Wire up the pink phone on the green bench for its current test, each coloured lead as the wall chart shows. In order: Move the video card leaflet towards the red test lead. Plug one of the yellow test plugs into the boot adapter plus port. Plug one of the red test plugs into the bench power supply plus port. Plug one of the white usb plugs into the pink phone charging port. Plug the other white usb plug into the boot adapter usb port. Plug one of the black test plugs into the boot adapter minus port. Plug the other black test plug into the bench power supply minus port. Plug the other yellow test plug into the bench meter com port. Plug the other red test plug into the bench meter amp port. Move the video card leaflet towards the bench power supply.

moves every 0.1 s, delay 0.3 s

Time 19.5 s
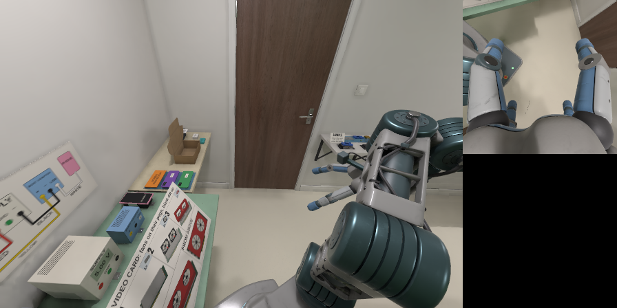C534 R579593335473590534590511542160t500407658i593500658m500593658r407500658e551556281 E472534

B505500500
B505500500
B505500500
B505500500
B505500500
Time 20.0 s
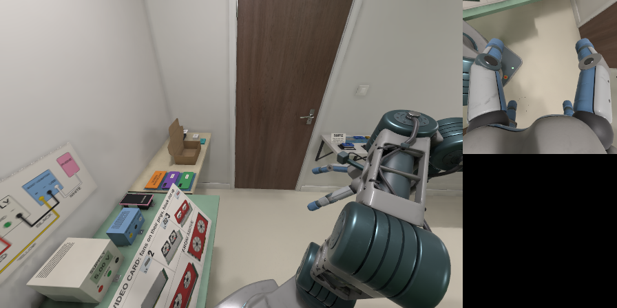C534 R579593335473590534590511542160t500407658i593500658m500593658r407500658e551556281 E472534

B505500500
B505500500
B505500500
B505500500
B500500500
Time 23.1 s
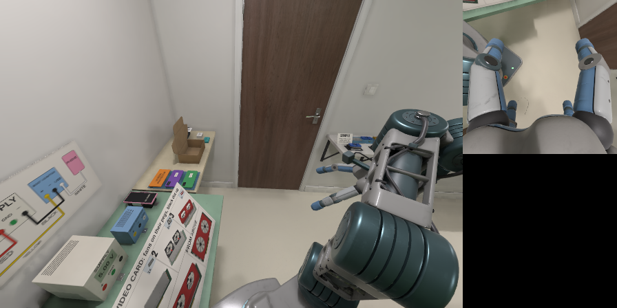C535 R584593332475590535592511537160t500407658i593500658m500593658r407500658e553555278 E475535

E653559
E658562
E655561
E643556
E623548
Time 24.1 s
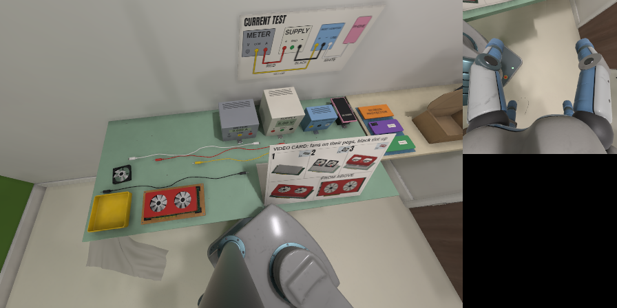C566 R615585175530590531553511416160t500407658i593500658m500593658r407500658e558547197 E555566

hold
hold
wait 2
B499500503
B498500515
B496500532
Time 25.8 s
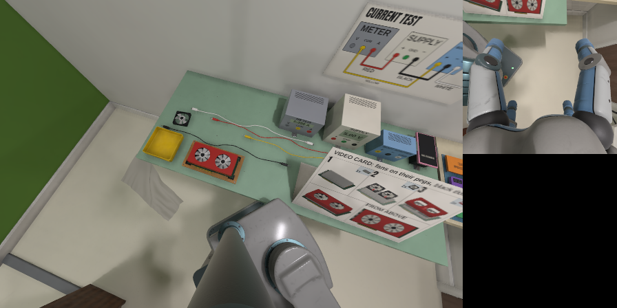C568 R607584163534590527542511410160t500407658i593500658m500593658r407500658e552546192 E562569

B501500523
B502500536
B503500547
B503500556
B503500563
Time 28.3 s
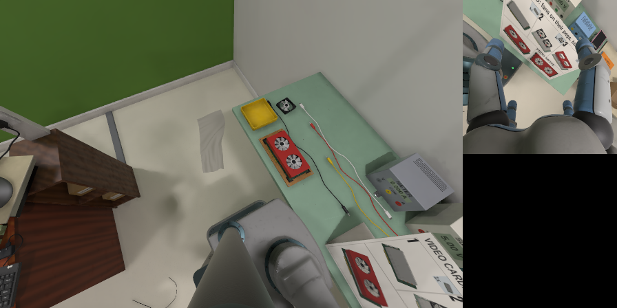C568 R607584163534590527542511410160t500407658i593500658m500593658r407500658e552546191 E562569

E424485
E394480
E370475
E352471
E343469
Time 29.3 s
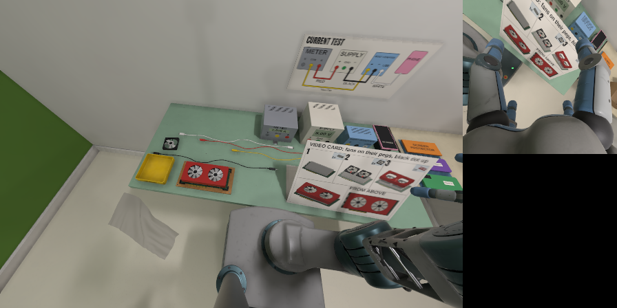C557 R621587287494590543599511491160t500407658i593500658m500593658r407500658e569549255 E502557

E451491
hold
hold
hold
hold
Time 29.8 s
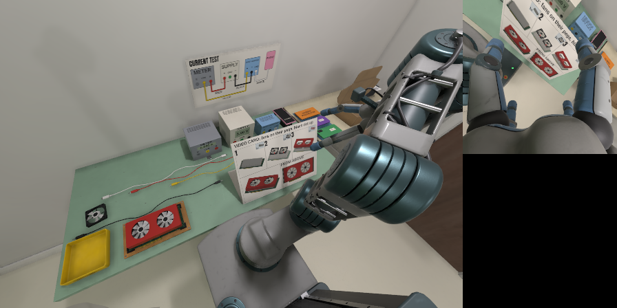C551 R581588337473590534591511540160t500407658i593500658m500593658r407500658e551550283 E473552

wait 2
Rt500504499i501500498m500501498r499500498
Rt500511502i495500501m500495501r505500501
Rt500530506i483500505m500483505r517500505
Rt500530505i483500505m500483505r517500505
Rt500530502i483500504m500483504r517500504
Rt500527498i483500503m500483503r517500503
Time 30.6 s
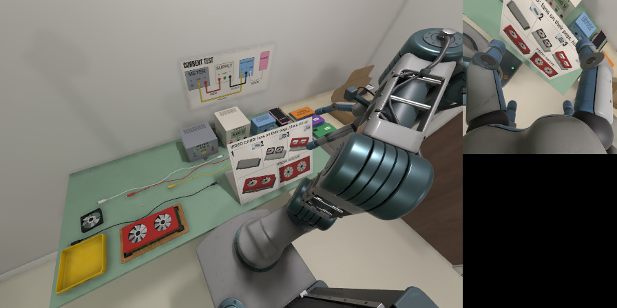C551 R579588339473590534590511542160t500412658i592500657m500592657r408500657e551550284 E472551

Rt500522496i483500502m500483502r517500502
Rt500516495i483500501m500483501r517500501
Ri483500500m500483500r517500500
Ri484500499m500484499r516500499
Ri487500499m500487499r513500499
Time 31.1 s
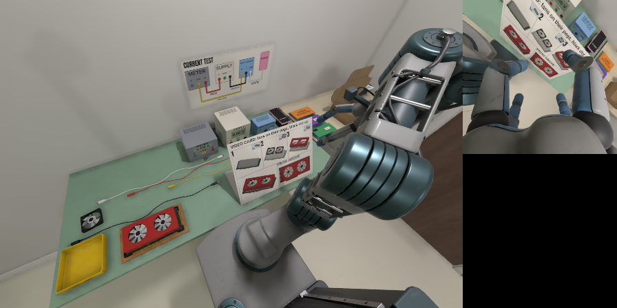C551 R579588339473590534590511542088t500459661i566500664m500566664r434500664e551550284 E472551

Ri490500498m500490498r510500498
Ri493500498m500493498r507500498
R500500501i494500498m500494498r506500498
R499501503499500500500i494500498m500494498r506500498
R499503506498501499500i495500497m500495497r505500497
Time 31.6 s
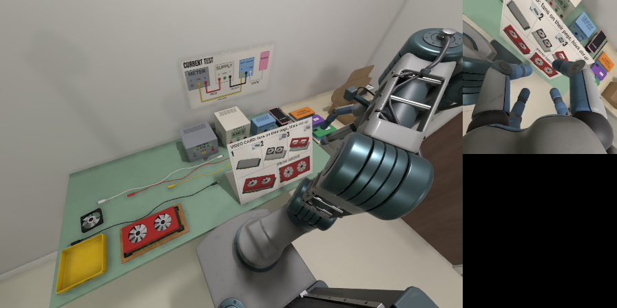C551 R579588339473590534590511542058t500467657i544500663m500544663r456500663e551550284 E472551

R499505509496502499500i495500497m500495497r505500497e497499510
R499506511495503499500i496500497m500496497r504500497e495499514
R498507514494504498500e495499516
R497508516494504497500e494499518
R495508519493504497500e491498521
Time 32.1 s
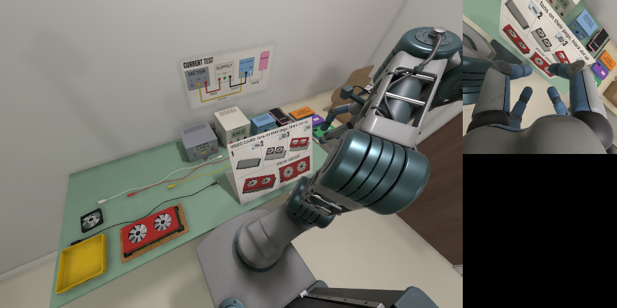C551 R579589341474591531591512540049t500467657i535500659m500535659r465500659e550550287 E472551

R494509521492505496500e489498523
R492510522492506495500e486498524
R490511522492506494500e483499524
R488511523492507493500e481499524
R486510523493507492500e478498524
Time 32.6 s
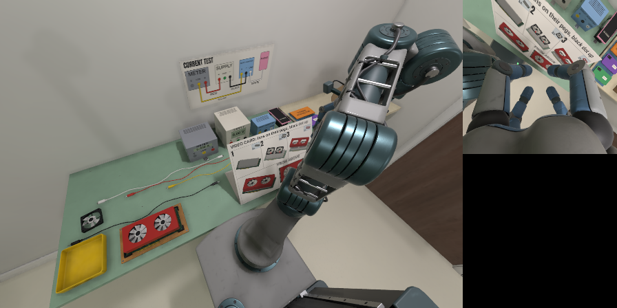C551 R577594350480596521594512531046t500467657i533500657m500533657r467500657e546549297 E472551

R483509522493507491500e474498523
R481509521494507490500e471498521
R479508520495507490500e469499518
R478508519496507489500e468498514
R477507517496507488500e466499512
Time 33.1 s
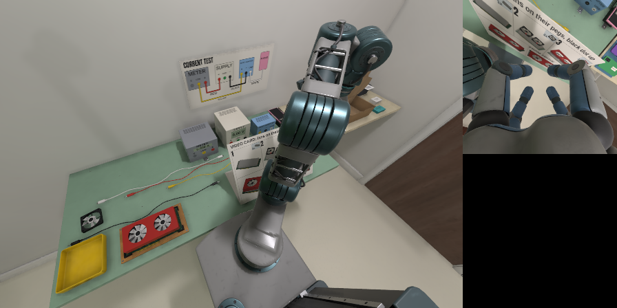C551 R571600361495600508598504518046t500467657i533500657m500533657r467500657e536548310 E472551

R476505515498507488500e465499509
R475504513499506488500e465499505
R476504510500505487500e466500501
R476503508501505488500e467500497
R476502506503505488500e469501495
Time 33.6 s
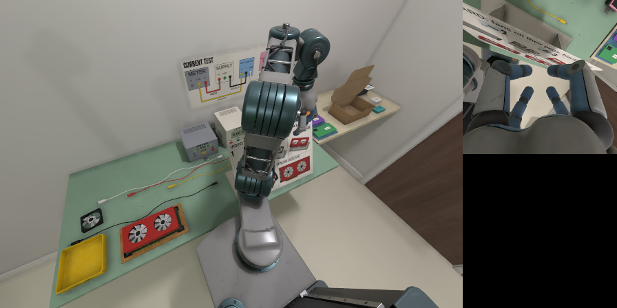C551 R560604371515599500599485505046t500467657i533500657m500533657r467500657e519548318 E472551

R477501505504504489500e471501493
R479501504504503490500e473500491
R481500503504503491500e476500490
R482500501504502491500e479500489
R484500500505502492500e481501488
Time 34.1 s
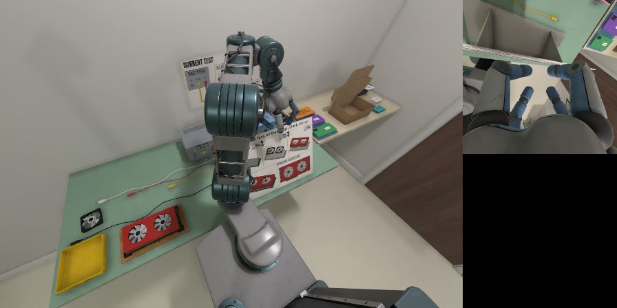C551 R548605375536593500593464495046t500467657i533500657m500533657r467500657e502548317 E472551

R486499500505501493500e484501488
R488499500505501494500e487501490
R490500500504501495500e489500491
R492500500503501496500e492500493
R494499500503500497500e494500494
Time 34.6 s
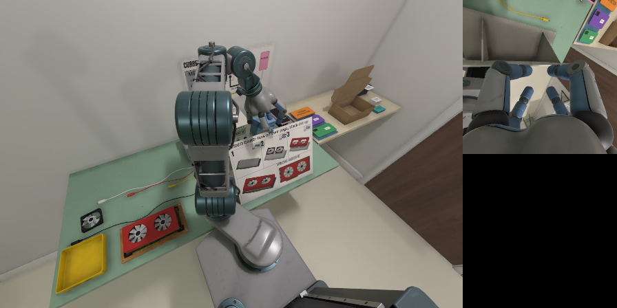C551 R539605376550587506586451487046t500467657i533500657m500533657r467500657e491548312 E472551

R496499500
R498500499501500499500
hold
R500500500
hold
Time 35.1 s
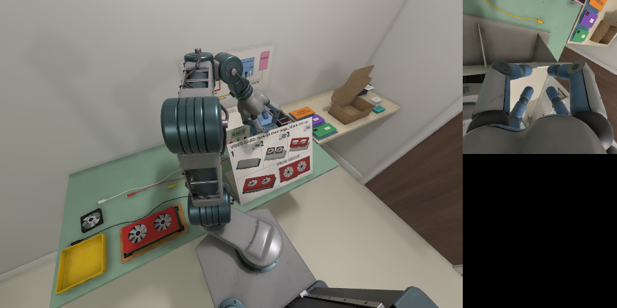C551 R536605376555583510583447483046t500467657i533500657m500533657r467500657e487548308 E472551

hold
R505506501t500493500i507500500m500507500r493500500
R509513502
R511516502t500495500
R510515502
R510515502
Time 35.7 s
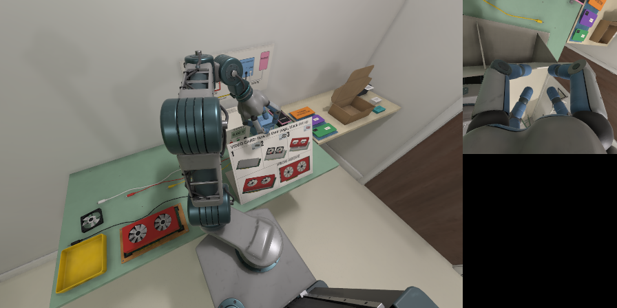C551 R537607376556582510582446483053t500463657i536500657m500536657r464500657e487548308 E472551

R511515502
R511515502
R510515502
R510515501
R509513502
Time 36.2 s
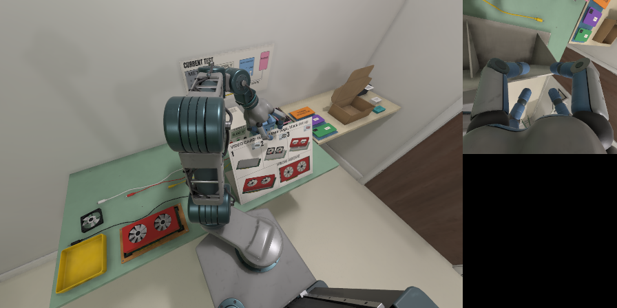C551 R542615377556582510582446483060t500460657i539500657m500539657r461500657e488548308 E472551

R506508501
hold
hold
hold
Rt500505500i496500500m500496500r504500500
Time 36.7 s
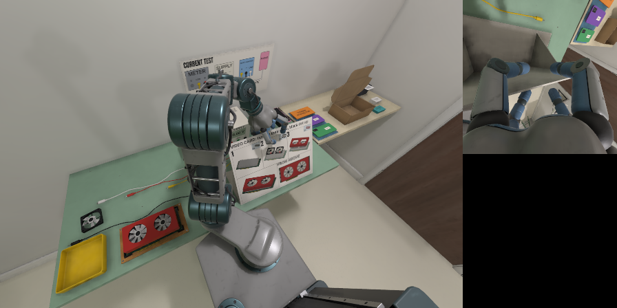C551 R547621378556582510583446483060t500460657i539500657m500540657r460500657e490549310 E472551

hold
Rt500505500i496500500m500496500r504500500
Rt500505500i496500500m500496500r504500500
Rt500505500i496500500m500496500r504500500
Rt500505500i496500500m500496500r504500500
Rt500505500i496500500m500496500r504500500
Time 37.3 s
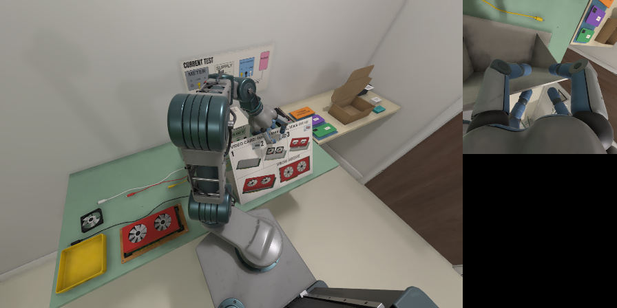C551 R547621378556582510583446483051t500465657i536500657m500536657r464500657e490548310 E472551

Rt500505500i496500500m500496500r504500500
Rt500505500i496500500m500496500r504500500
Rt500505500i496500500m500496500r504500500
Rt500505500i496500500m500496500r504500500
Rt500505500i496500500m500496500r504500500
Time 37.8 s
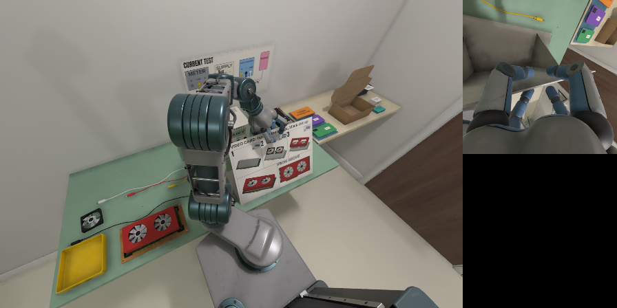C551 R547621378556582510583446483037t500473657i530500657m500530657r470500657e490548310 E472551

Rt500505500i496500501m500496501r504500501
Rt500505500i496500501m500496501r504500501
Rt500505500i495500500m500495500r505500500
Rt500505500i494500500m500494500r506500500
Rt500505500i494500500m500494500r506500500
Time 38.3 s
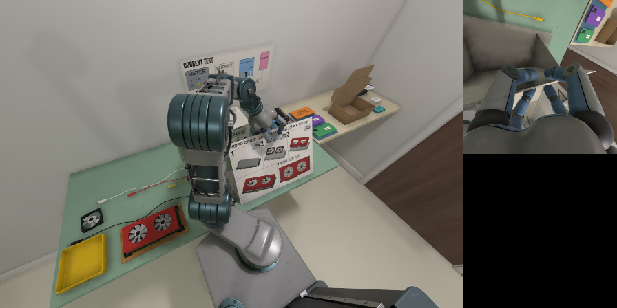C551 R547621378556582510583446483024t500481658i524500657m500524657r476500657e490548310 E472551

Rt500505500i495500500m500495500r505500500
Rt500500499i494500500m500494500r506500500
Rt500499499i494500499m500494499r501500499
Ri494500499m500500499r500500499
Rt500507497i492500496m500492496r510500495
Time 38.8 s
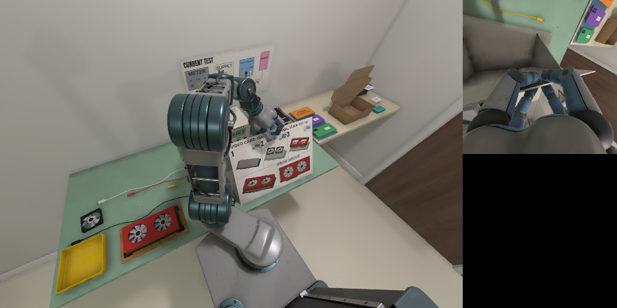C551 R546621378556582510583446483009t500488658i516500658m500517658r483500658e490548310 E472551

Rt500517491i478500486m500477486r526500486
Rt500525484i466500474m500464474r537500474
Rt500526482i463500470m500463471r538500471
Rm500464472r537500472
Ri464500471
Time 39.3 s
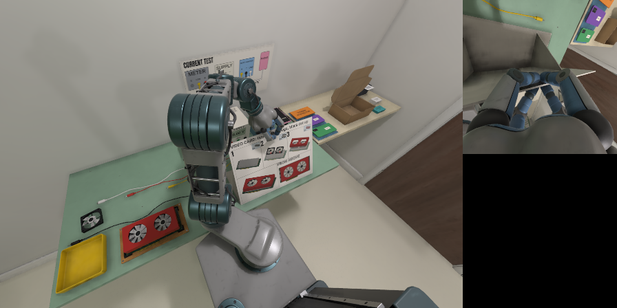C551 R547621378556582510583446483005t500489657i512500657m500513657r486500657e490548310 E472551

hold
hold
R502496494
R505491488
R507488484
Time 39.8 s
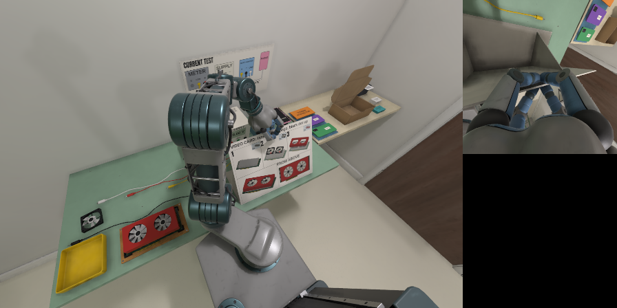C551 R547621378556582509582446483003t500489657i511500657m500512656r487500657e490549311 E472551

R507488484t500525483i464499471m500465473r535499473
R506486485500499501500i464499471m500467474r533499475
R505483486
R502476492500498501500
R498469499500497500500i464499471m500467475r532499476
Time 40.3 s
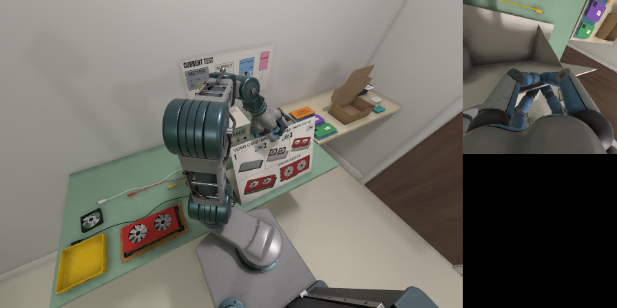C551 R549617372556582510582446483002t500489657i511500657m500510656r490500656e489548304 E472551

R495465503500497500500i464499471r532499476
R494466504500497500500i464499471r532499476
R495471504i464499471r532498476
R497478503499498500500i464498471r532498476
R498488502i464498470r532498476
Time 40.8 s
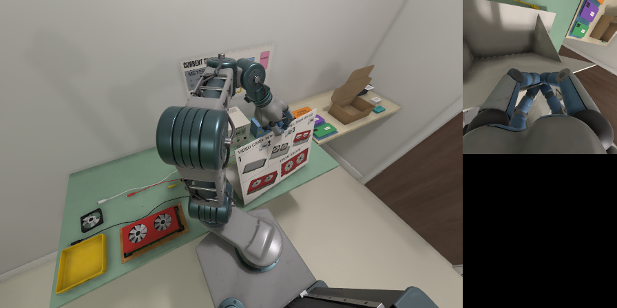C551 R549603369555583513584447486001t500490656i511500657m500510656r489500656e489548300 E472551

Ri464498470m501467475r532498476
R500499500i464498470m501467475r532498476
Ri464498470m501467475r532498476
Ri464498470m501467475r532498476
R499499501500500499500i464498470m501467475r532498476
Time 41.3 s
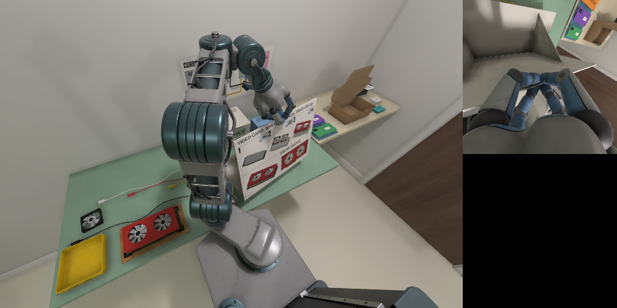C551 R547594370554583514584447489001t500490656i511500656m500510656r489500656e489548303 E472551

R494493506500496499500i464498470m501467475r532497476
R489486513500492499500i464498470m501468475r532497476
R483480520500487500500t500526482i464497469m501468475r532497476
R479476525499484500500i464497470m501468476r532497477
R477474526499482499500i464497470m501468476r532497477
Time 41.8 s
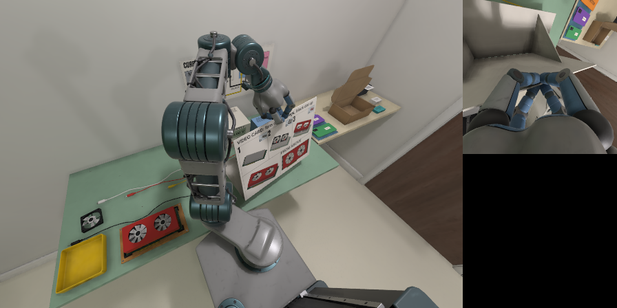C551 R546593371554583515584446491001t500490656i511500656m500510656r489500656e489548303 E472551

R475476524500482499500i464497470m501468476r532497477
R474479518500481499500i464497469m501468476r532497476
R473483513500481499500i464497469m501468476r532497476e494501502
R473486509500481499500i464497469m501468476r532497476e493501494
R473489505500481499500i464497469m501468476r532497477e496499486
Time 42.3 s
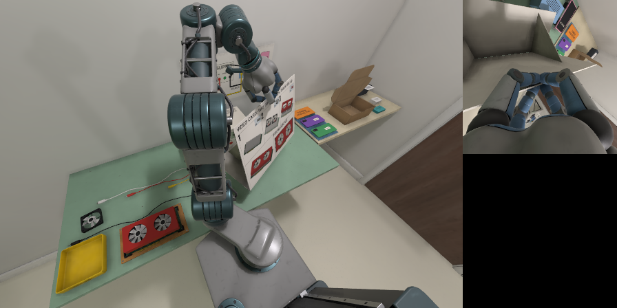C551 R535581384549582530582446516001t500490656i511500656m500510656r489500656e489548311 E472551

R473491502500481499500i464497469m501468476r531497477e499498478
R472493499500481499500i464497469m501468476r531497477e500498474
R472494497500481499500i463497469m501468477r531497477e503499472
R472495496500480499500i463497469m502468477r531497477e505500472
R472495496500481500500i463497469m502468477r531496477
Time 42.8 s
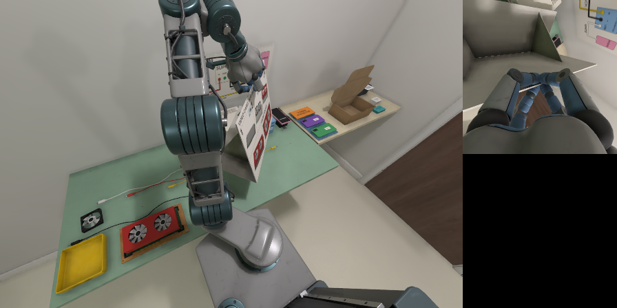C551 R520574389536581545571444544001t500490656i511500656m500510656r489500656e487548307 E472551

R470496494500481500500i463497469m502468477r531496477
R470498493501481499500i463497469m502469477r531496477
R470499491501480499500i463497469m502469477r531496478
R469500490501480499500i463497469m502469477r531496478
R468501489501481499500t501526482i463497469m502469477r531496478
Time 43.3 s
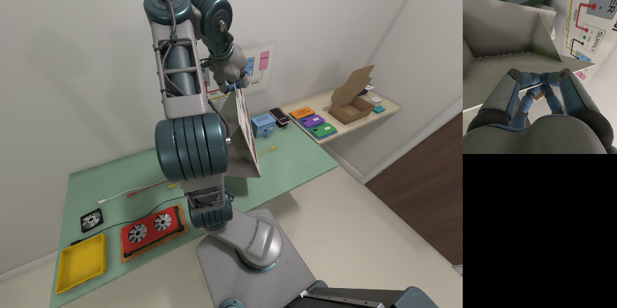C551 R504571387520581555550443565002t500490656i510500656m500510656r489500656e489548294 E472551

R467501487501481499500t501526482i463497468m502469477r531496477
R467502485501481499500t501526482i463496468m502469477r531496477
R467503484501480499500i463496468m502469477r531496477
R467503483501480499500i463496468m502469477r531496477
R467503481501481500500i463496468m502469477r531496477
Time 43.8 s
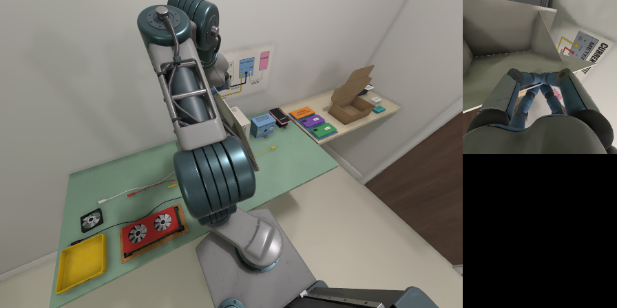C551 R486572382501580560523441578002t500490656i510500656m500510656r489500656e497551283 E472551

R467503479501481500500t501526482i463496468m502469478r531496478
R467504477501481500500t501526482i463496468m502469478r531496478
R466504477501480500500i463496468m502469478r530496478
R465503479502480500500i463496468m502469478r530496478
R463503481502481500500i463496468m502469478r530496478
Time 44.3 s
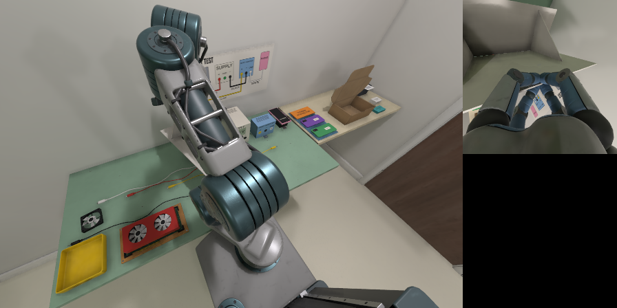C551 R468574373481579559493439579002t500490656i510500656m500511656r489500656e508555279 E472551

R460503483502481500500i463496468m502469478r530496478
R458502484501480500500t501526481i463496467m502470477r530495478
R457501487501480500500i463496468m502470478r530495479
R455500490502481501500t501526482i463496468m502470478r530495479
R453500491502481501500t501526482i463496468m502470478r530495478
